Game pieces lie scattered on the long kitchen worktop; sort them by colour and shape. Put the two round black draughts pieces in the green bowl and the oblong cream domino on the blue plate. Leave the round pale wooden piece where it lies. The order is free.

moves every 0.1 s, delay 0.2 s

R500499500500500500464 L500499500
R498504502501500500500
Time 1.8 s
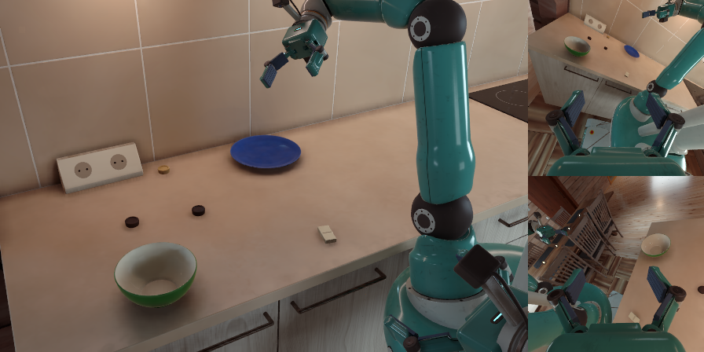C530 R510579475466542416424540551096e572553466 L543594351463534586577459549096e629556326

R493511504502501500500
R488520507505503499500
R483527510508506500500
R481531511510509500500
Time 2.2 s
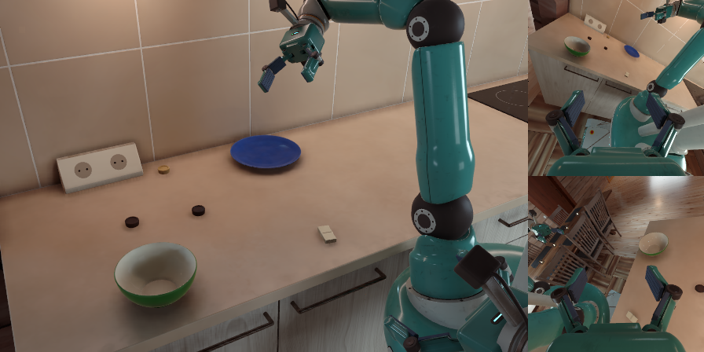C530 R508583476465544417425539552086e572553467 L543594351463534586577459549096e629556326

R480532511512511499500
R479534512513512499500
R478535513513513499500
R477537514511514501500
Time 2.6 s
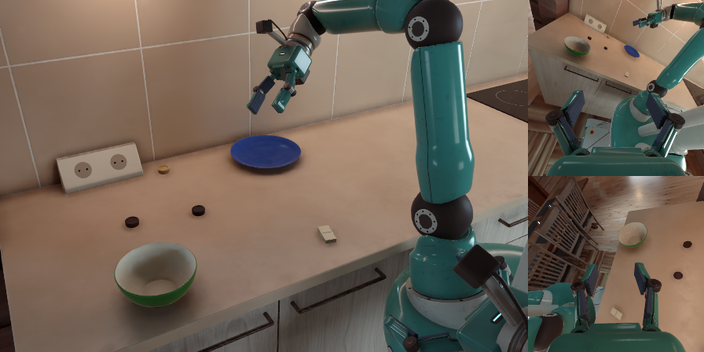C530 R499597481456556430433531567060e571553467 L543594351463534586577459549096e629556326

R475540515508515503500
R474542515507515504500
R474542516506515504500
R473542515506515504500
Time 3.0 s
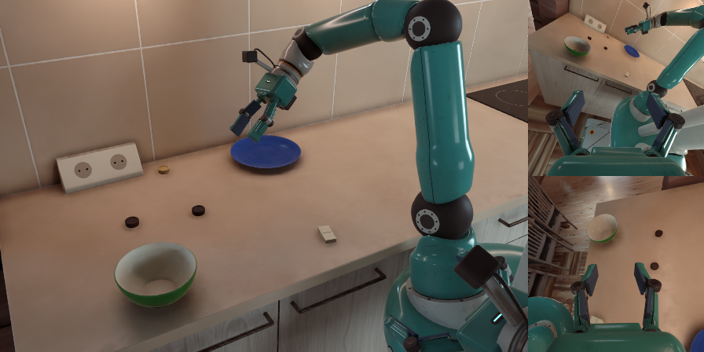C530 R490612486444563447446520581060e571553468 L543594351463534586577459549096e629556326

R473542515507515503500
R474542515507515503500
R474543514507515503500
R477541512506513502500
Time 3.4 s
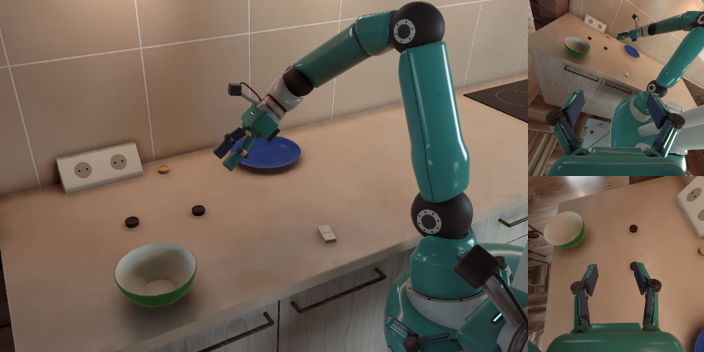C530 R477633493430564469466508594060e566556473 L543594351463534586577459549096e629556326

R480537509504510501500
R485529506503506501500
R490521502
R495512501
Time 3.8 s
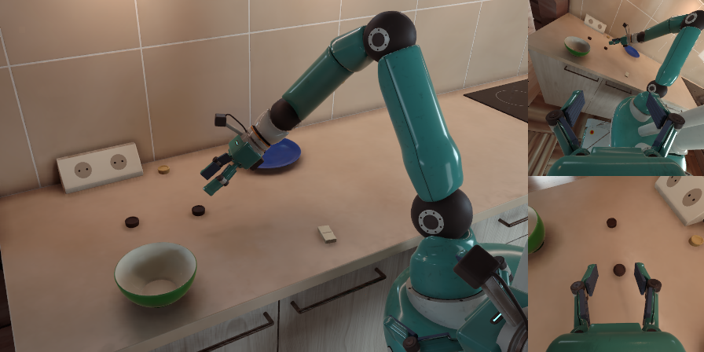C530 R467650497425564485481501598060e556561479 L543594351463534586577459549096e629556326

R498504500500501500500
R500499500
hold
hold
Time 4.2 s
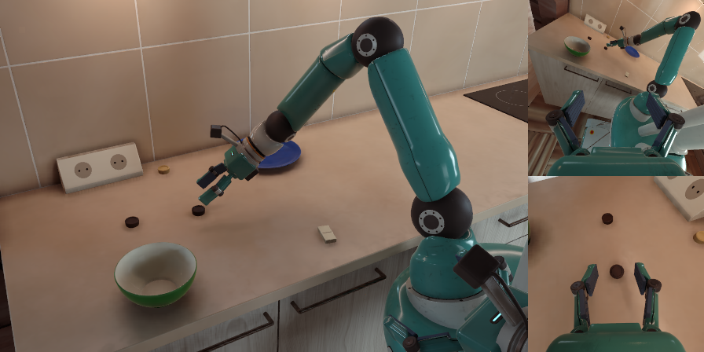C530 R465655498424564487483500599060e552564482 L543594351463534586577459549096e629556326

hold
hold
R500497501
hold
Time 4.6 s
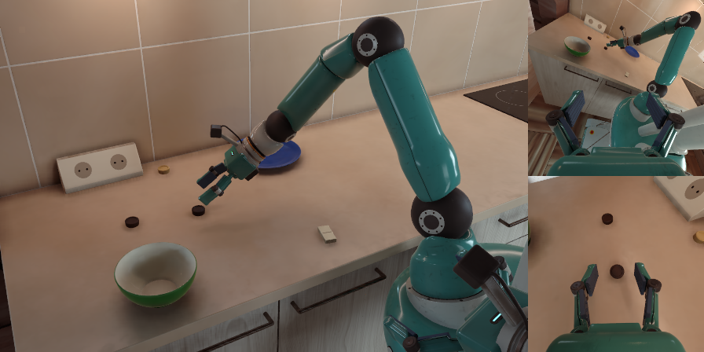C530 R465655498424564487483500599060e552564482 L543594351463534586577459549096e629556326

hold
R500500500
R497506500
R493514499
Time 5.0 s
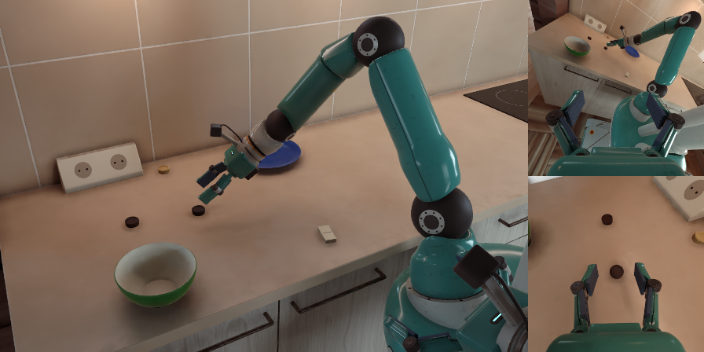C530 R465655498424564487483500599060e552564482 L543594351463534586577459549096e629556326

R492519499
R493519499
R495514500
R498509500500500501461
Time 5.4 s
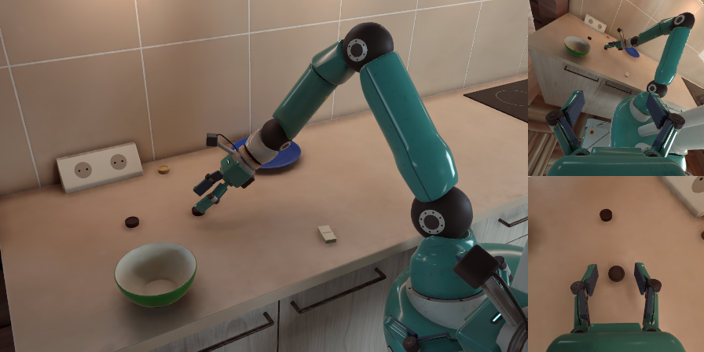C530 R463661498425564487483500599060e548567484 L543594351463534586577459549096e629556326

R500505500
R501502500
hold
R500499500
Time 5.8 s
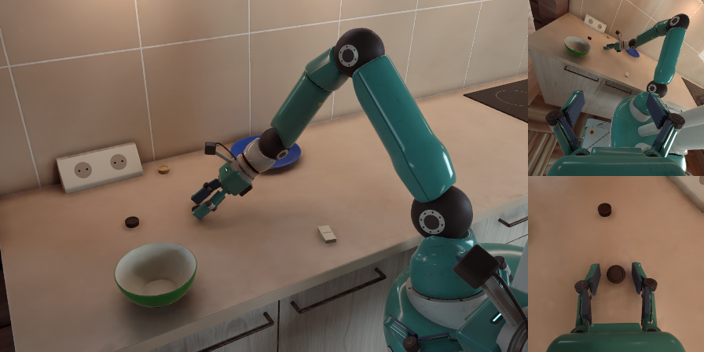C530 R462665497424564487483500599052e545571486 L543594351463534586577459549096e629556326

hold
hold
hold
hold
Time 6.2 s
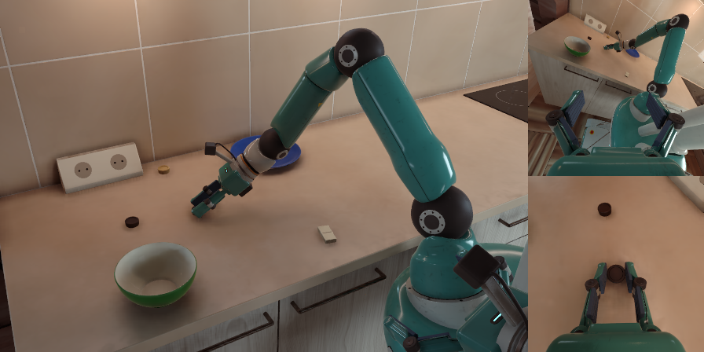C530 R462666497424564487483500599029e545571486 L543594351463534586577459549096e629556326

R500492500
R500483500
R500472498
R499465494
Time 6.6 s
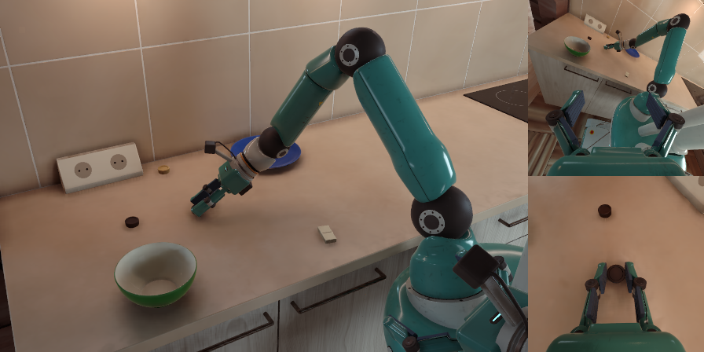C530 R462664497424564487483500599029e545570486 L543594351463534586577459549096e629556326

R497463487
R495465478500499500500
R493471468500495500500
R491478460499492500500
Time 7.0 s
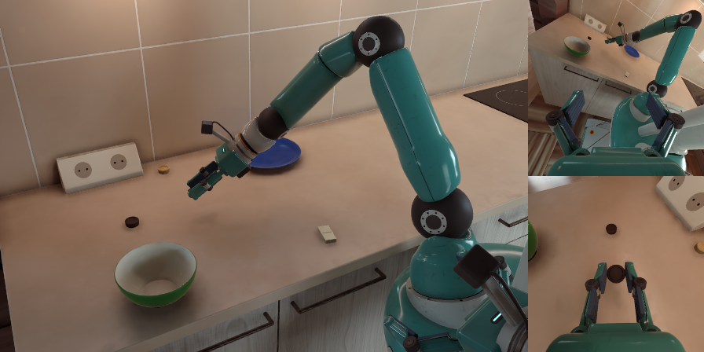C530 R461650493424564487483500599029e552564480 L543594351463534586577459549096e629556326

R489487454499489499500
R489493449500487498500
R489497447501486496500
R489499449503486493500
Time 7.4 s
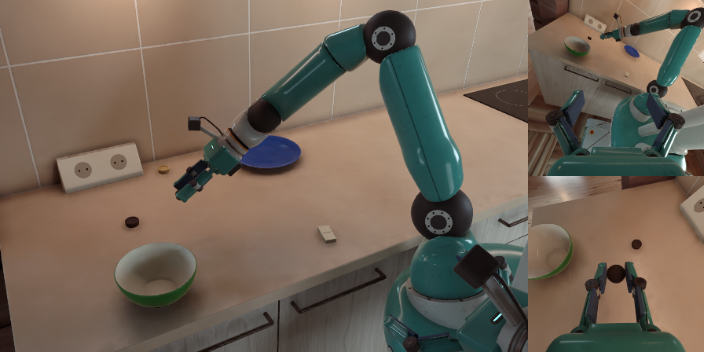C530 R456642475427565477470500596029e555560475 L543594351463534586577459549096e629556326

R490501452504487491500
R491501456504489490500
R492501457505489489500
R492500456507488489500
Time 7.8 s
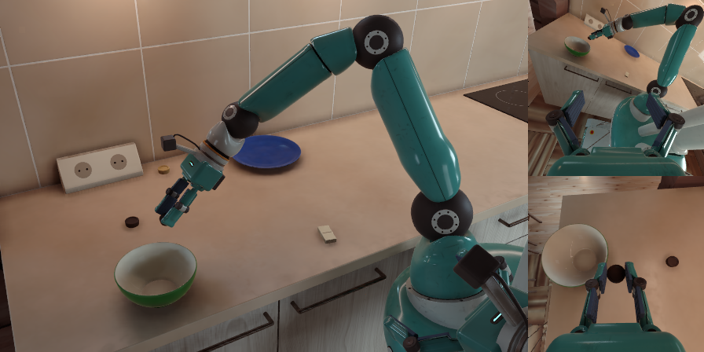C530 R452642453440573467452500588029e549561472 L543594351463534586577459549096e629556326

R491501457507490491500
R491501460505493493500
R494500468503496495500
R496499477502498497500
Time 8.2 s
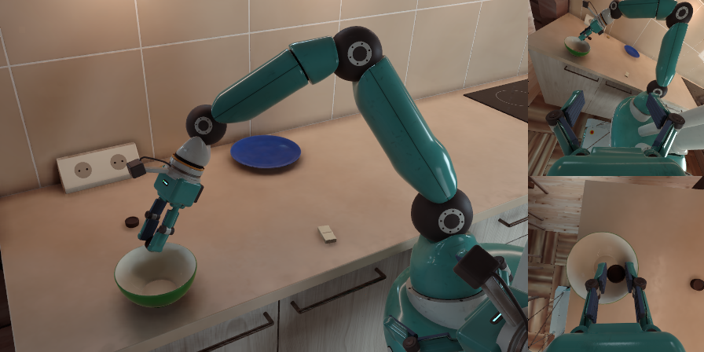C530 R448643434457584467439500579029e539565466 L543594351463534586577459549096e629556326

R498499488
hold
hold
hold
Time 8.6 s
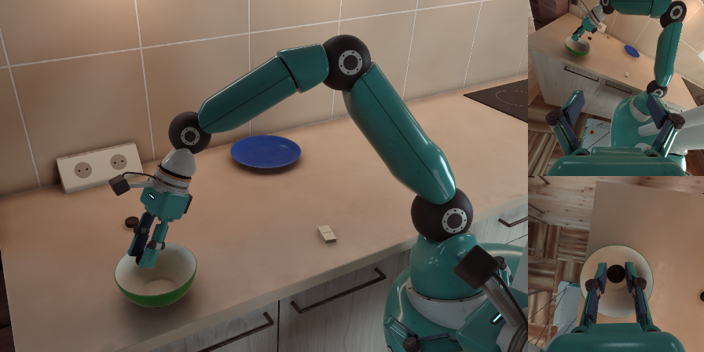C530 R446643426462587468437501578029e533567461 L543594351463534586577459549096e629556326

hold
R501507500
R501516499
R501526499500501501500
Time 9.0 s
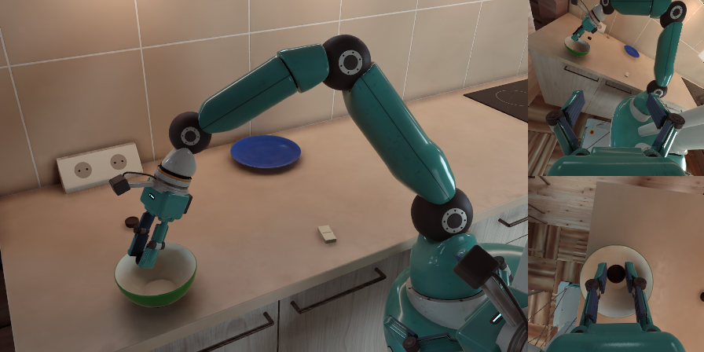C530 R446643426461587468437501578029e534567461 L543594351463534586577459549096e629556326

R500530500
R501528501
R501523501
R501516500
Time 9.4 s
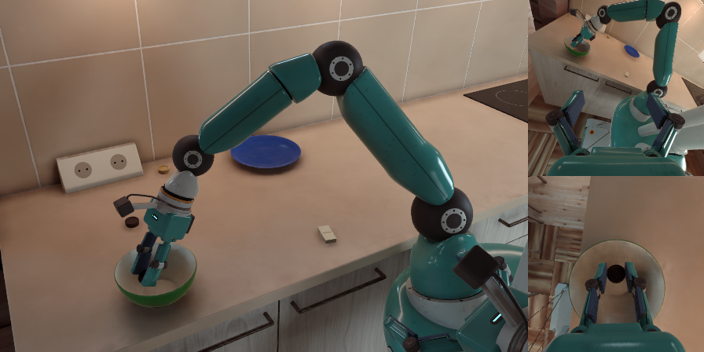C530 R446655426461586468438500578029e530570461 L543594351463534586577459549096e629556326

R500510500
R500504500
R501501500500500500512
R501499500
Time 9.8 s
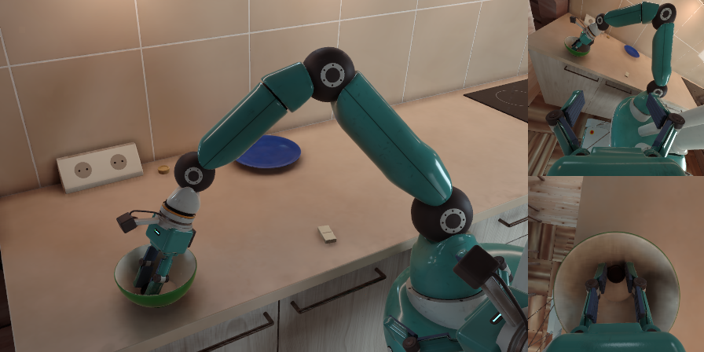C530 R446662426460586468438500578029e527572461 L543594351463534586577459549096e629556326

hold
hold
hold
hold
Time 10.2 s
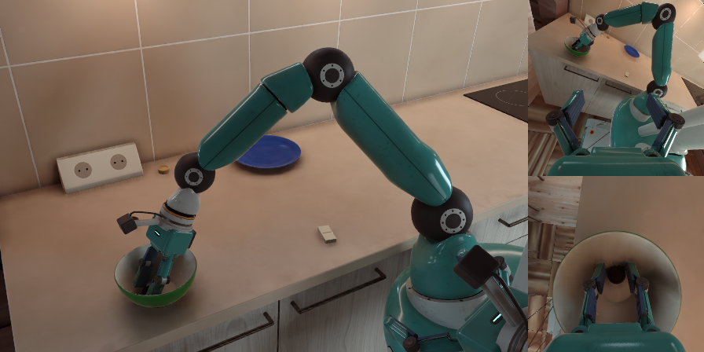C530 R446662425460586468438500578040e527573461 L543594351463534586577459549096e629556326

hold
hold
R500489501
R500479501500500500518
